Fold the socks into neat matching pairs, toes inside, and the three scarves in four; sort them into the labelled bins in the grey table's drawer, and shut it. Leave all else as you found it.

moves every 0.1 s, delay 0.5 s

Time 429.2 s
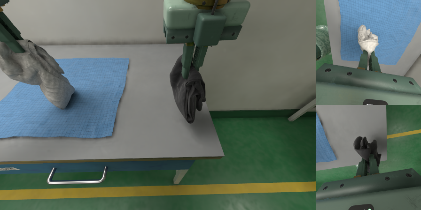C549 R514544305504600505600495508008e581495282 L416537321500600509501491600007e376510264 E500550

E573481
E594475
E596474
E576479
hold
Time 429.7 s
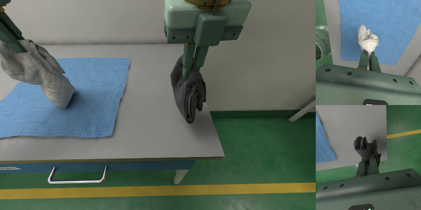C548 R516544305505600505600495505008e583495279 L419537324500600509504491600007e377510267 E502550

hold
hold
hold
hold
hold
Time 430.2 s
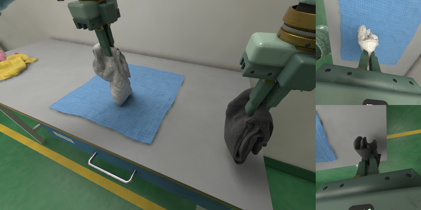C541 R548546287506600503592495462008e597498235 L468540346504600508547491588007e406513313 E528543

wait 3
E495502
E474509
E443519
E415529
E402533
E411530
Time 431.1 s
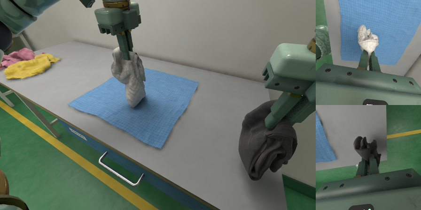C541 R550547285506600502591495458008e597498231 L473540347504600508550491586007e409513317 E530542

E439520
hold
hold
hold
hold
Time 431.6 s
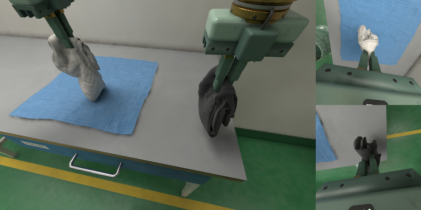C549 R522544303505600505600495497008e587495272 L427537330501600509512491599007e381510277 E506550

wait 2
R499499501500497500500 L500497499
R497499502500494500500 L500496499
R496499503500492500500 L500495499
R495500503500491500500 L500495499
R495500504500491501500 L500494500
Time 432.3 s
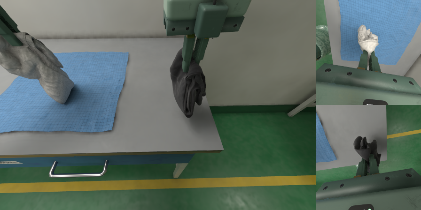C551 R514543306504600505600495508008e581494282 L416536322500600509501491600007e376509264 E500552

R495500504501490501500 L500493500
R495500504501489500500 L501493499
R495500504500489500500 L500494499
R494500505500488500500 L500494499
R494500506500488501500 L500493499
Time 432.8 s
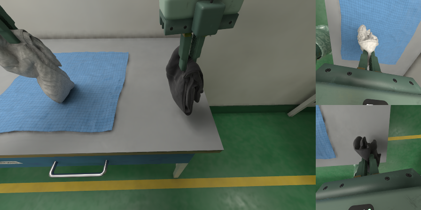C551 R512543308504600505598495521008e579494283 L416534322500600509501491600007e377508264 E500552

R494500505500487501500 L500493499
R494500505500487500500 L500493499
R494501505501487500500 L500494500
R494501505501486500500 L500494500e502491496
R495501505500486500500 L501494499e502489494
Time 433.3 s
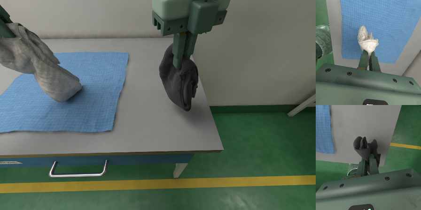C551 R509543311503600506591495541008e576494284 L416531322500600509501491600007e378506264 E500552

R494500504500486501500 L500494498e502489494
R494501504500485501500 L500496499e502491495
R494501504501485500500 L500496500500500500500e503491496
R495502505501486500500 L500496500500503500500e503491496
R495502505501486500500 L501496499500505501500e503491495
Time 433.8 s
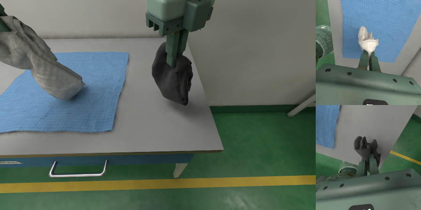C551 R506544314501600506578495563008e573495286 L416528322500600509501491600007e379502263 E500552

R495502504501486499500 L502497498500506501500e504488494
R496503504501486499500 L501497499500506501500e504487492
R496503503501486499500 L500496500501506500500
R496504504501487500500 L500497500501506500500
R495504504501488500500 L502499499500506501500e503494497
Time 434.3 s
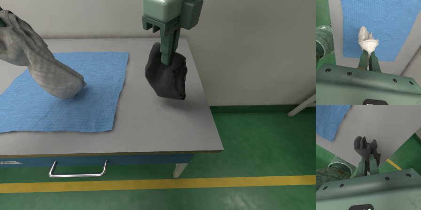C551 R502545317499600505558496582008e570496287 L416526322500600509504491600007e381497260 E500552

R496504503500488499500 L504499499500506501500e508483491
R497504502501488499500 L503498499501506501500e507485492
R497504502501488500500 L501498499501505501500
R497504503501489500500 L501499499500505500500
R497504503500490500500 L502499500500505500500
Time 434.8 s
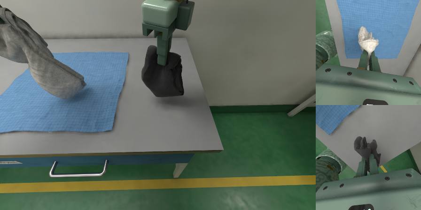C551 R500547319500600506535494594008e567497288 L416525322500600509516491598007e382493258 E500552

R497504501500491499500 L502499499500504500500
R498504501501491499500 L502499499500504501500
R498503501501492500500 L501499499500504501500
R498502501500493500500 L501498499500503500500e501497498
R499501500
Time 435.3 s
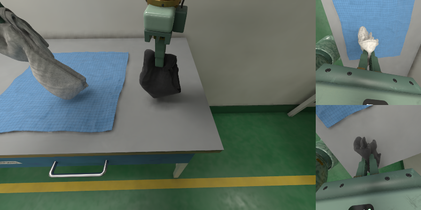C551 R498550321500600507513493599008e565498289 L418524322500600510526491596007e384489256 E500552

hold
hold
hold
hold
R500499499501499500500
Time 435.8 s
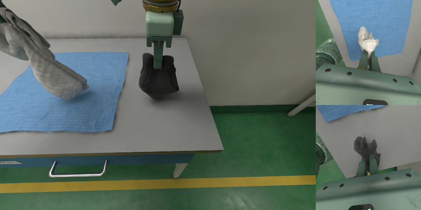C551 R497552322500600506499494600008e564499290 L418524322500600510532491594007e384489256 E500552

R500503498
R500507495502500500500
R500510493503500500500
R500511493503499500500
R500511492503500500500
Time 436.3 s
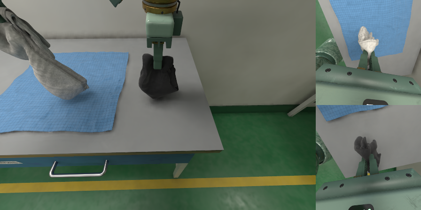C551 R497552322500600507499493600008e564499290 L418524322500600510532491594007e384489256 E500552

R499512491504500500500
R499513489505499500500
R500513488505500500500
R500513487505500500500
R499513486505500500500
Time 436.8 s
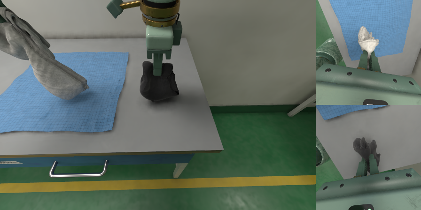C551 R497557320499599511498489599008e567501290 L418524322500600510532491594007e384489256 E500552

R499512486505500500500
R499512485505500499500
R500512484505500500500
R500511484505500500500
R500510485505500500500
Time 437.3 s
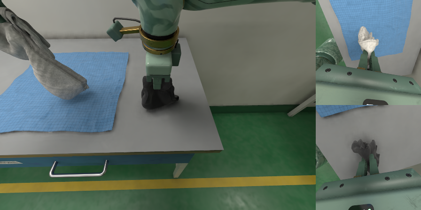C551 R496565314499598521498479598008e568503291 L418524322500600510532491594007e384489256 E500552

R500510485504500500500
R500510485503499500500
R500509486503499499500
R500508487503500499500
R501507488
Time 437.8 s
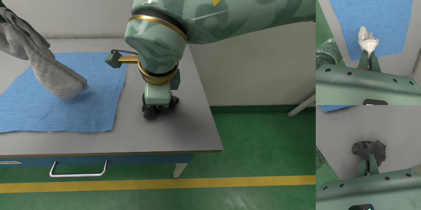C551 R496572306499595530498470595008e567504291 L418524322500600510532491594007e384489256 E500552

R501506489502500500500
R500505491
R500502495501500500500
R500500498
hold
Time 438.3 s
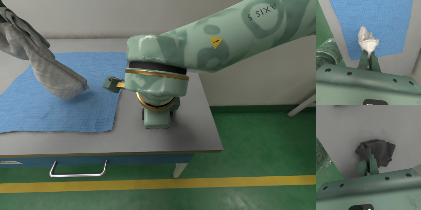C551 R496577298500593536498464593008e565504292 L418524322500600510532491594007e384489256 E500552

hold
R500500499500500500510
R500500498500500500507
R501499497500500500505
R501499496
R500500495500500500507
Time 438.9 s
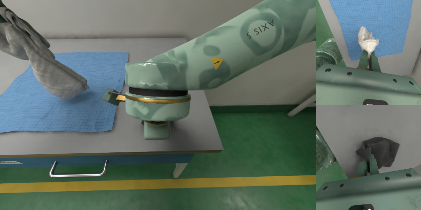C551 R496579295499593537498463593008e563505292 L418524322500600510532491594007e384489256 E500552

R500500495
R500500495500500500507
R500500496
R500500496501500500508
R500500495
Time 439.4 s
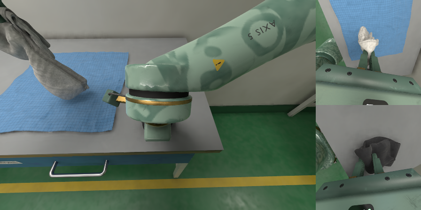C551 R496579294499593537498463593030e563505292 L418524322500600510532491594007e384489256 E500552

R500500495500500500507
R500500495
R501500495
hold
hold
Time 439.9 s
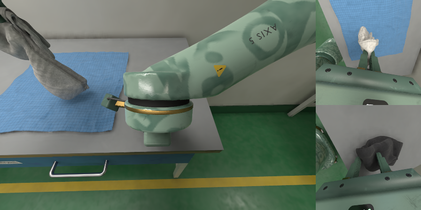C551 R496579292499592538498462592045e562504292 L418524322500600510532491594007e384489256 E500552

R500498499
R500491497
R500483496
R500478495
R501476496
